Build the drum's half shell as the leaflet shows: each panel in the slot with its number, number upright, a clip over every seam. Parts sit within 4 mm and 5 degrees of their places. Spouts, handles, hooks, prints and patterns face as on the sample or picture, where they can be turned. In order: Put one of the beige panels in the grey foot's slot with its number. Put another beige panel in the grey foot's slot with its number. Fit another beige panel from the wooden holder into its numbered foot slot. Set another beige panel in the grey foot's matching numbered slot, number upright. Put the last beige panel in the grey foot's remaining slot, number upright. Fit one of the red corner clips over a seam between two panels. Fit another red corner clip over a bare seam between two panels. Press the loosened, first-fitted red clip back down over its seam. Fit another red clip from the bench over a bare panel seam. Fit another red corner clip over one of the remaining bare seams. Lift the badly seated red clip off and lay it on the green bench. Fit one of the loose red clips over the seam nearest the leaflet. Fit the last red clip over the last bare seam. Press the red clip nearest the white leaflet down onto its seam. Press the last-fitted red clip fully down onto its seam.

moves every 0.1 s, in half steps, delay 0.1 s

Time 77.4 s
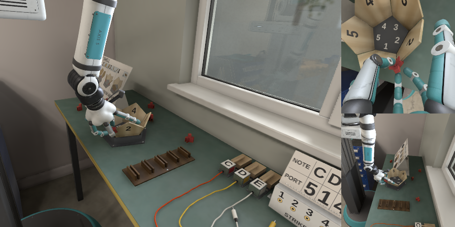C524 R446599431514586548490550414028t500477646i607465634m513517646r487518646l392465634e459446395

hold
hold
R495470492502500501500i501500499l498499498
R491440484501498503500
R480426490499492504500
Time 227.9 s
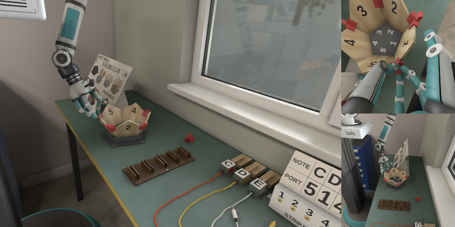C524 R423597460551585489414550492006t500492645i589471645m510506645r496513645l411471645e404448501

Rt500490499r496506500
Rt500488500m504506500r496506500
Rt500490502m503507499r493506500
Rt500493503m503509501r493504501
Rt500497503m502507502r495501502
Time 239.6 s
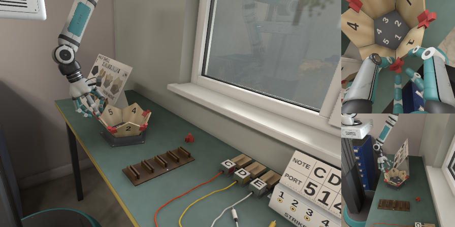C524 R422594458537593506412537471036t500473647i546485646m515521646r484521646l389464630e423444490

Rt500511501m496494501r504494501
Rt500518495m491487493r509488493
Rt500521492m491487493r509488493
Rt500522488m491488492r509488492
R499500497t500519489m492488491r508489491
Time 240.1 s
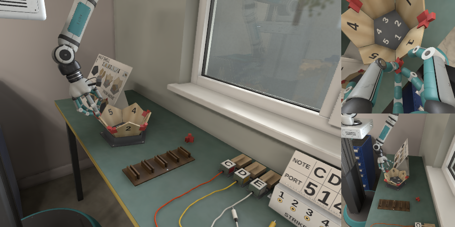C524 R422594458537593506412537471010t500490644i546486646m509512643r491512642l389464630e423444490

Rt500518490i501498501r508488491
Ri502497502
Ri503496502
Ri504496502
Ri505495501
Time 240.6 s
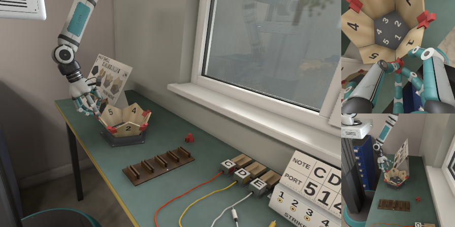C524 R422594458538592506412538471009t500491645i545486647m509512643r492512642l389464630e423444491

hold
hold
R501502496501496503500
R501504496504494506500
R502500494511492511500
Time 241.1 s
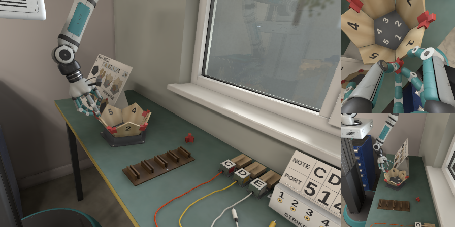C524 R422594458537593506412537470009t500491645i545485647m509512643r492512642l389464630e423444490

R503498493518490515500i502500500
R502494490523488519500i505501501
R500492489524486522500i510501502
R497490490524486522500i513500502
R497490490523486519500i516498502
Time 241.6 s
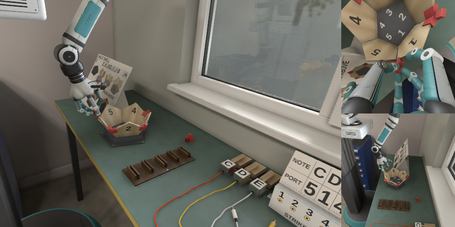C524 R422592457523594524411530467009t500491645i541488645m509512643r492512643l389464630e443443471

R497492490522488515500i516496502
R499494491519490512500
hold
R503500497506498502500
hold
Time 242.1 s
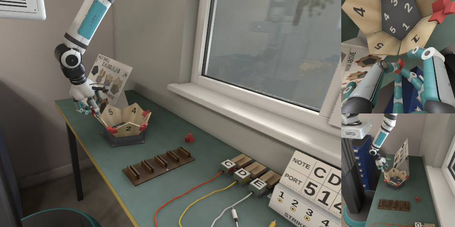C524 R421590456512592538411527463008t500491645i545486646m508512642r492511642l389464630e456441448

hold
R502502501494508498500
R499502504488514493500
R495500509485516488500i501499501
R493500506483516483500i499498501
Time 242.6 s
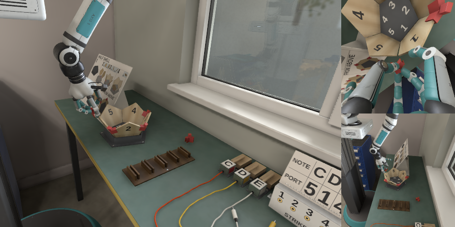C524 R421590457517593531410528467008t500491645i549486646m508512642r492511642l389464630e453441456

R492498505484512479500i495498501
R492496505486510475500i498500500
R492498503484506475500
R496500505482502474500
R498502506480500473500
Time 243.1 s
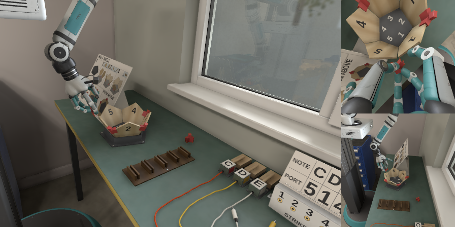C524 R420590458539591515414542470008t500491645i546484647m508512642r492511642l389464630e427445487

R496504505478502472500
R498506506480510473500
R498506506486516475500
R497506503491520479500
R497506503495520485500
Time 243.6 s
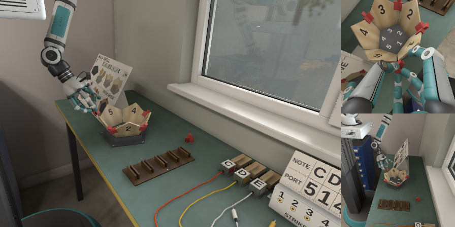C524 R420591460560580496423556469008t500491645i546484647m508512642r492511642l389464630e393449504

R499504502498516493500
hold
hold
hold
hold
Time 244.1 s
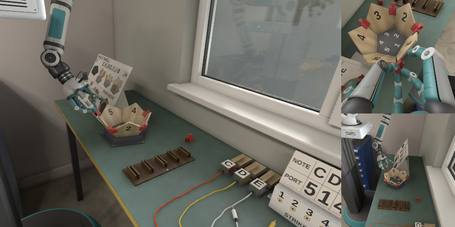C524 R420592460563577490423559475008t500491645i546484647m508512642r492511642l389464630e385450505

Rt500506496i553483492m500499501r500500501l499500500
Rt500516489i559481488m495492496r506492496l501501502
Rt500524481i542487490m490485489r510486489l504502504
R499498497t500523482i509498496m490483487r511484488l506502505
Ri494502503l506502505
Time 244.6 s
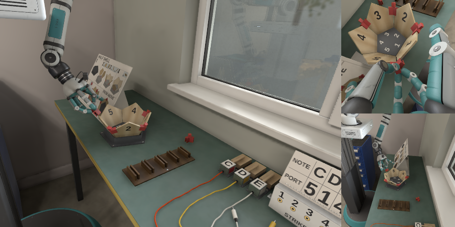C524 R420592460563577490424559475008t500493644i600467639m507512643r491512643l391465632e385450505

Rt500521484i494502503m490486489r513484487l506502505
Ri494502503m490488490l506502504
R501498496499490504500l506502504
R502496494496480509500i496501502l507502504
R504496491499476515500l507502504
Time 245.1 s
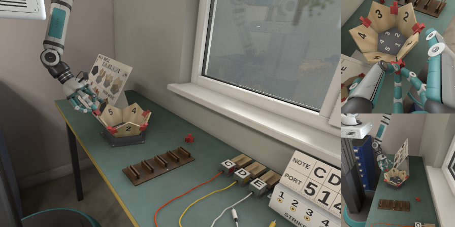C524 R420592460562578492424557470007t500493644i591470644m507510642r491512643l400468639e386450505

R506494490502474518500
R504494489507476522500m489488490r513483486l505501503
R504494489512480526500
R502494488516486525500r514483486l504501502
R502494488521492523500t500520485m489489490l504502502
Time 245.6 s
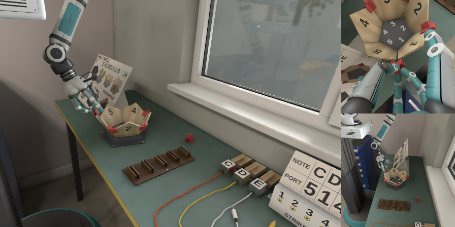C524 R420591458545589508422544456007t500493644i590471644m507510642r490512643l407470643e410447498

R502494488524496520500
R502496488527500519500
R502496490528504515500
R502496490527506513500
R502500494522504510500
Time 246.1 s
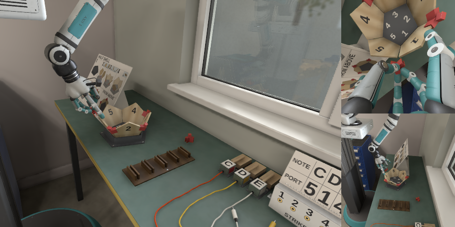C524 R421590457530591530415540466007t500493644i590471645m507510642r490512643l411471645e443447472

R502506501513502505500
R498508506506502502500t499520485m488489490r515483485
R495504509
R493502508
R493500506
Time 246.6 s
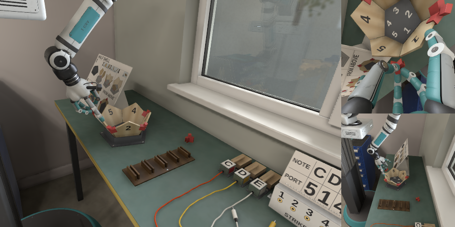C524 R420591458527589537413539471007t500493644i591470644m506511642r490512643l411471645e451450462

Rt499520486i497501502
R497498501
hold
R498500499t499519485m488489489r516483484
Rt499519485
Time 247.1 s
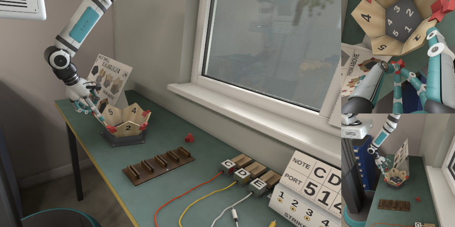C524 R420591459528589536413539471007t500493644i594469643m506511642r490512643l411471645e449450465

R498494495500498500500t499519486r517483484
R497488492496498499500t499519486
R498492493490496494500t499519486
R500498500481492488500t498519486
R500502504475492486500t498519486r517483483
R499504504474494484500t498519486
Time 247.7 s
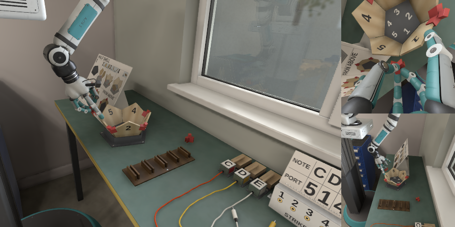C524 R420590458530590530416540464007t500493644i590471645m506511642r490512643l411471645e443447473

R499506504476498480500t498519486
R500506504476500478500t498519486r518483483
R500506504477506476500t498519487m487490490
R501506503481510476500t498518487
R499504502486512480500t498519486
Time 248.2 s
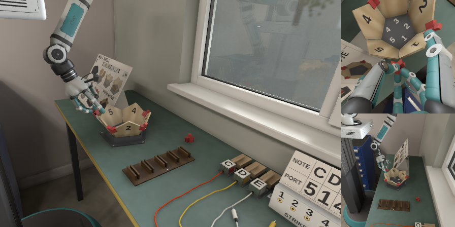C524 R420592459547588510424545454007t500493644i590471645m506511642r490512643l411471645e412448497

R500504500491514484500t498519486
R500502500495510490500t498518486r518483482
Rt498518486
Rt498518486
Rt498518487
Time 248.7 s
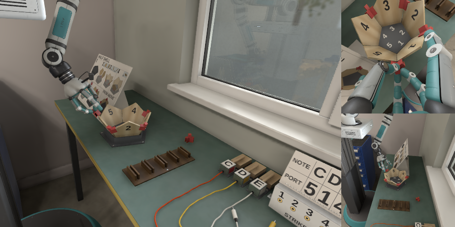C524 R420593460558582499426551457007t500493644i590471645m506511642r490512643l411471645e395450504

Rt498518487r519483482
R501500498t498518487
R503500499499500497500t498518487
R505502498t498518487
R505504498t498518487
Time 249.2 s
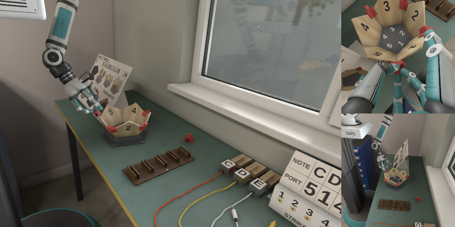C524 R421593460558581498427552456007t500493644i590471645m506511642r490512643l411471645e395450504

R505506498t498518487
R503506497t498518487r519482481
R503504497t497518487
R505504498t497518487
Rt497517487
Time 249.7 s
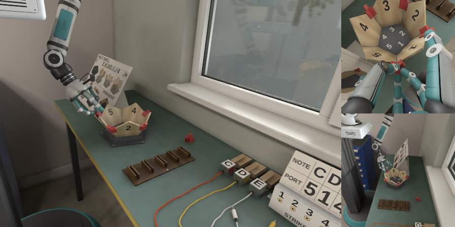C524 R422594460558581498426552456006t500493644i590471645m506511642r490511642l411471645e397452503

Rt497517488m488490490
Rt497518488
Rt497518488r520483482
Rt497518487r520483481
R503502499t497518487
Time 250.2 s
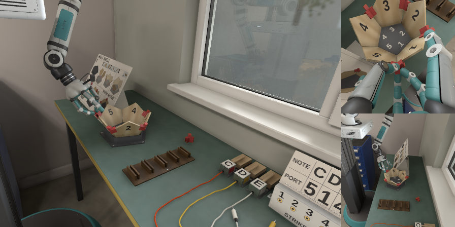C524 R422594460558581498426552456006t500493645i590471645m506510642r491511642l411471645e397452503

R498498499t497518487
Rt497518487
Rt497518487
R499502497t497518487
R501504498t497518487
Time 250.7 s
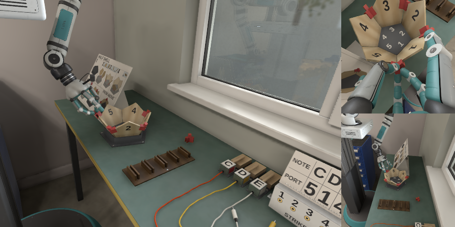C524 R422594460558581498427552456006t500493645i590471645m506510642r491511642l411471645e396452503

R504506500t497518487
R507508498t497518487
R507508498t497518487
R506508500t497518487
Rt497518487
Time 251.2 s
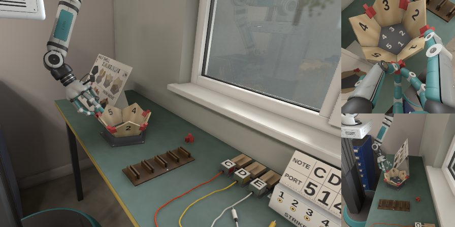C524 R422595460558581498427552456006t500492645i590471645m506510642r491511642l411471645e397452503

Rt497518487
Rt497518487
R504504500t497518487r520483481
R501498498t497518487
R499494497t497518488
R497492497t497518488
R497492497t497518487
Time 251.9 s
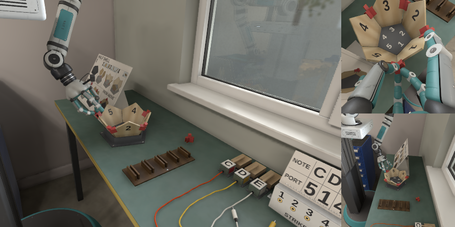C524 R422594460558581498427552456006t500492645i590471645m506510642r491511642l411471645e397452503

Rt497518487
Rt497518487
Rt497518487r520482480
Rt497518487
R499502497t497518487
R501504496t497518487m487492490
R503506497t497518487
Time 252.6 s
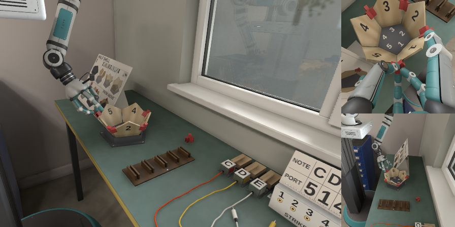C524 R422594460558581498427552456006t500492645i590471645m506510642r491511642l411471645e396451504

R504506500t497518487
Rt497518487
Rt497518487m487492491
Rt497518488
Rt497518488
Rt497516489m490491492r516482482
Rt499508495m495497496r509492493
Rt500500499m499500500r501500500
Rt500499500m500501500r500501500
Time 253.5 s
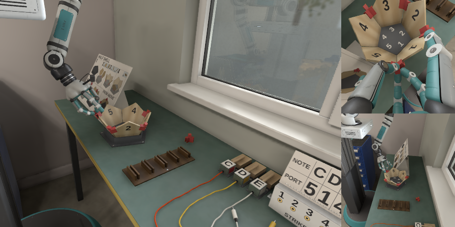C524 R422595460558581498427552456007t500492645i590471645m507510642r491511642l411471645e397452503

Rm500501500
Rt500500499m500501500r500501500
Rt500498500i502500499m501502501r499502501l498499499
Rt500496500m502504500r498505501
Rt500496500m503505501
Rt500498500r499502500
Rm502504501r500499500
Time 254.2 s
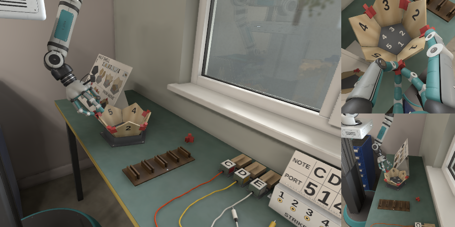C524 R422595460558581498426552456016t500487645i591471644m509513642r488516642l409471644e397452503

Rm502504501r501498500
Rt500499501i504498498m501503502r501499501l496499498
Rt500494501i512496493m502502502r499501502l487496493
Rt500493501i513496492m502501503r499502503l485495490
Ri513496491l486495490
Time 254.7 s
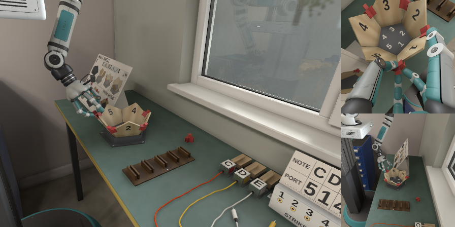C524 R422595460558581498426552456021t500484646i596469642m512518644r488515644l404469642e397452503

R499498497506504500500i511496491l490497492
R497496497512514502500t500499500m500499501r500501501l494498495
R494496498518520505500l496499497
R496496499519524505500i502499498
R496496499519526505500
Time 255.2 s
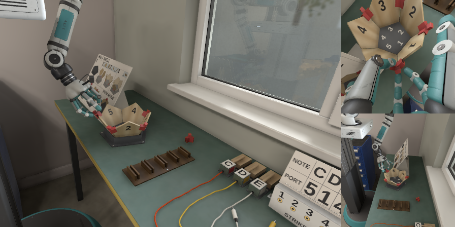C524 R422595460557582499422554467027t500479646i611464631m513518646r487518646l388464630e398452503

R498498499519526505500i501500499
R499500497518522505500
R499502497515518506500
R499502497509512504500
hold
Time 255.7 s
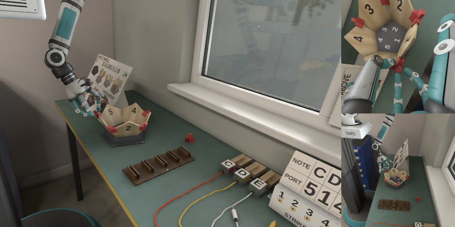C524 R421595460553585501415553494027t500479646i612464629m513517647r487518646l387464629e402450502

hold
Rm499500500
Rt500503500m497497500r502497500
Rt500504500m497496500r503496500
Rt500504500m497496500r503496500
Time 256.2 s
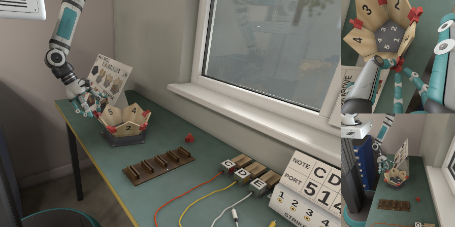C524 R421595460552585501415553497024t500480646i613463629m512516647r488517647l387464629e402450502

Rt500504500m497496500r503496500
Rt500504500m497496500r503496500
Rt500504501m497496500r503496500
Rt500504501m497495500r503495500
Rt500499500m498497500r503495500
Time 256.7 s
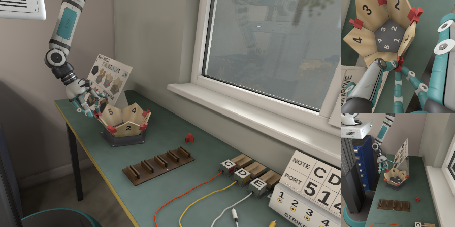C524 R421595460552585501415553497011t500486647i613463629m508511647r492511647l387464629e402450502

R501498498t500508495i499500501m495493495r504494495l501500500
Rt500520486i495502505m490486488r510487488l503501503
Rt500529479i494502505m485481482r514481482l506502505
Rt500528479i494502505m486480483r514481483l506502505
Ri494502505l506502505
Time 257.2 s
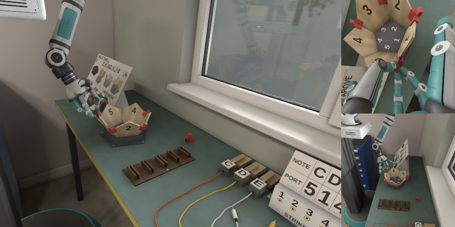C524 R421595460552585501415552497006t500488646i608465634m506509646r494509646l392465633e402450501

Ri494502505l506502505
Rt500526480i494502504l506502504
Ri494502504m487480483l506502504
Ri495501503l505501503
R501502498i494502503l506502504
R501506498501502498500
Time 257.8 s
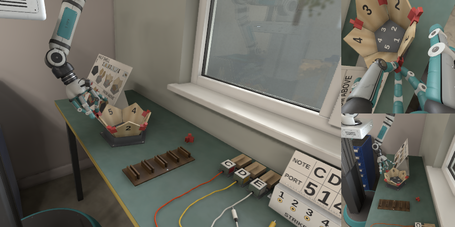C524 R421595460552585501415552497006t500488645i599468640m506509646r494509646l401468640e402450501

R503508499501502496500i495502502r513480484l504501502
R504510501501500496500t500526481i495502502
R507512503
R511514504m488480484r511480484l502501501
R513516505i499500501m487480483r513480483l503501501
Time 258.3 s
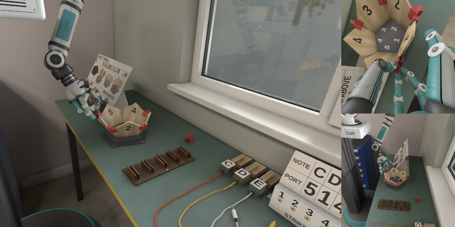C524 R421596461554584501416554498005t500488645i590471644m505509645r495509645l407470643e401452502

R514518503
R513516501r513481484l503501501
hold
hold
R505510498503498499500
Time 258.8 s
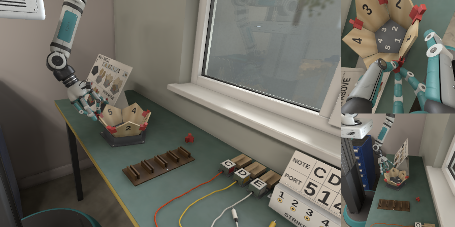C524 R422597461554584501416554498004t500487646i589471645m504508644r495508645l411471645e403453502

R504510495505496498500
R503510493508496497500
R505512493508496497500
R506514496
R510516497
